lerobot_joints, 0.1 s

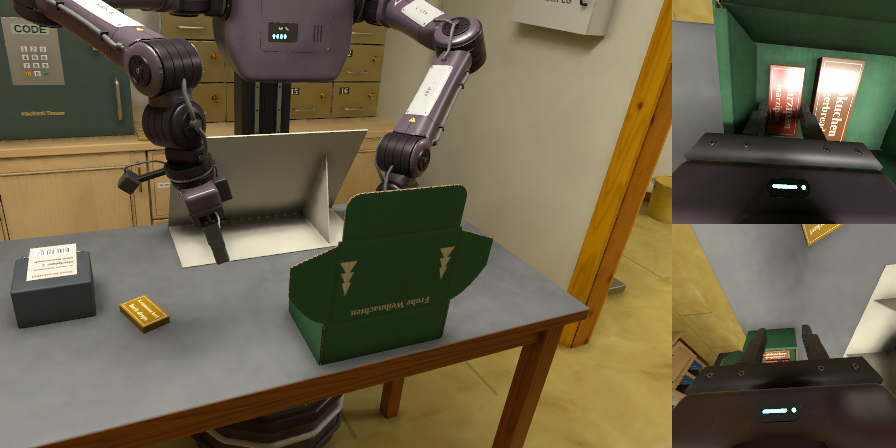R joints 89 55 -103 88 -67 12 35, 518 -264 174, 1 26 -96, -100 2 -1, 50. L joints 81 8 -123 65 -49 -5 -30, 565 58 25, 20 0 -98, -2 -100 0, 44. Torso joints 844. Base. Camera 1250 -422 593, -80 40 -44, 41 91 8
{"right_j1.pos": 89.2, "right_j2.pos": 55.1, "right_j3.pos": -102.6, "right_j4.pos": 88.5, "right_j5.pos": -67.4, "right_j6.pos": 12.0, "right_j7.pos": 35.2, "right_grip.pos": 46, "left_j1.pos": 80.9, "left_j2.pos": 8.1, "left_j3.pos": -123.0, "left_j4.pos": 64.9, "left_j5.pos": -49.1, "left_j6.pos": -5.1, "left_j7.pos": -29.8, "left_grip.pos": 40, "t1.pos": 844.0, "forward.pos": 0.0, "left.pos": 0.0, "turn_left.pos": 0.0}

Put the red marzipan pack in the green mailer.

{"right_j1.pos": 89.1, "right_j2.pos": 55.0, "right_j3.pos": -102.7, "right_j4.pos": 88.3, "right_j5.pos": -67.4, "right_j6.pos": 12.1, "right_j7.pos": 35.1, "right_grip.pos": 46, "left_j1.pos": 80.5, "left_j2.pos": 7.9, "left_j3.pos": -123.1, "left_j4.pos": 64.4, "left_j5.pos": -49.1, "left_j6.pos": -5.0, "left_j7.pos": -29.8, "left_grip.pos": 54, "t1.pos": 844.1, "forward.pos": -0.1, "left.pos": 0.0, "turn_left.pos": 0.0}
